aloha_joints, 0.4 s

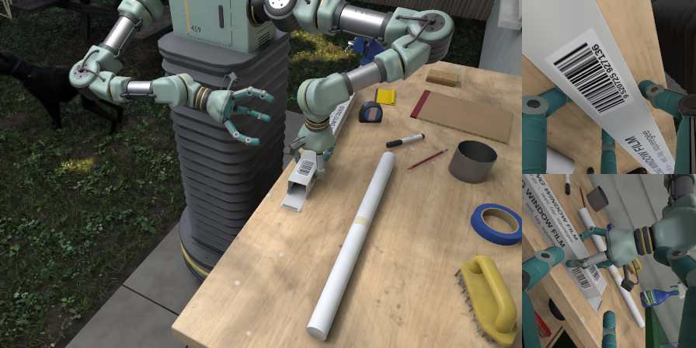R joints 60 7 -93 115 -134 22 -117, 246 266 155, -24 95 -21, 81 31 49, 112, tips 0 -64 147, 56 32 146, -55 32 147. L joints 42 93 -69 137 -129 92 -65, 207 411 35, -19 -1 -98, 11 -99 -1, 64, tips 0 46 147, 32 -19 146, -32 -19 146. Torso joints 430. Camera 972 668 693, -66 -37 -66, -49 87 1
[0.728, 1.618, -1.211, 2.390, -2.245, 1.609, -1.140, 0.45, 0.000, 0.046, 0.147, 0.032, -0.019, 0.146, -0.032, -0.019, 0.146, 1.042, 0.127, -1.623, 2.012, -2.344, 0.382, -2.040, 0.79, 0.000, -0.064, 0.147, 0.056, 0.032, 0.146, -0.055, 0.032, 0.147, 0.430]

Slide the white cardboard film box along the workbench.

[0.728, 1.617, -1.211, 2.390, -2.246, 1.610, -1.139, 0.59, 0.000, 0.052, 0.147, 0.042, -0.025, 0.146, -0.044, -0.024, 0.146, 1.043, 0.127, -1.623, 2.012, -2.344, 0.382, -2.040, 0.79, 0.000, -0.064, 0.147, 0.056, 0.032, 0.147, -0.055, 0.032, 0.147, 0.430]
